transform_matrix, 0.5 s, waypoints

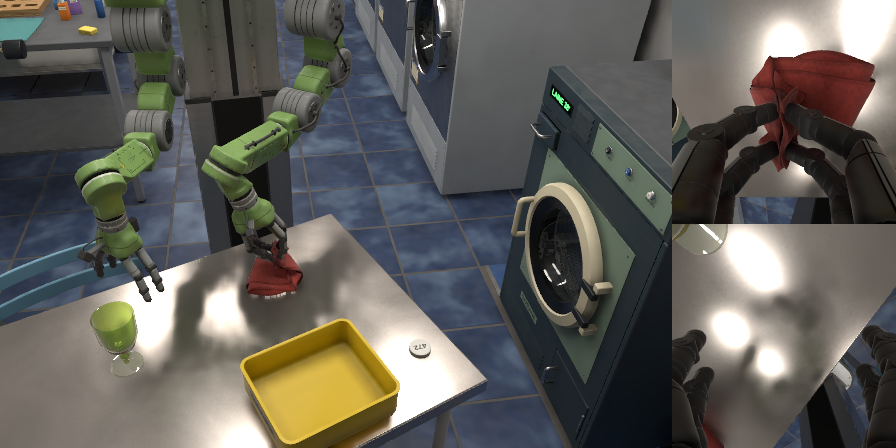R 458 -292 99, 0 1 -100, -70 -71 -1, 126, tips 18 -72 147, 18 72 147, -18 72 147, -18 -72 147. L 411 28 84, 4 34 -94, -12 -93 -34, 2, tips 19 6 146, 18 -12 147, -18 -11 147, -18 8 145. Base. Camera 1521 -62 1016, -77 17 -61, 21 98 0
right matrix: 0.715 -0.699 0.000 0.458 -0.699 -0.715 0.007 -0.292 -0.005 -0.005 -1.000 0.099; gripper: 0.126; thumb: 0.018 -0.072 0.147; index: 0.018 0.072 0.147; middle: -0.018 0.072 0.147; ring: -0.018 -0.072 0.147
left matrix: 0.992 -0.122 0.042 0.411 -0.129 -0.931 0.342 0.028 -0.003 -0.344 -0.939 0.084; gripper: 0.002; thumb: 0.019 0.006 0.146; index: 0.018 -0.012 0.147; middle: -0.018 -0.011 0.147; ring: -0.018 0.008 0.145
base: 0.000 0.000 0.000

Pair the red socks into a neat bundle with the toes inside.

right matrix: 0.705 -0.709 -0.002 0.458 -0.709 -0.705 0.001 -0.294 -0.002 0.001 -1.000 0.099; index: 0.018 0.072 0.146
left matrix: 0.989 -0.131 0.063 0.409 -0.145 -0.897 0.418 0.001 0.002 -0.423 -0.906 0.055; gripper: 0.000; thumb: 0.018 -0.006 0.139; index: 0.018 0.012 0.134; middle: -0.018 0.012 0.134; ring: -0.018 -0.012 0.134
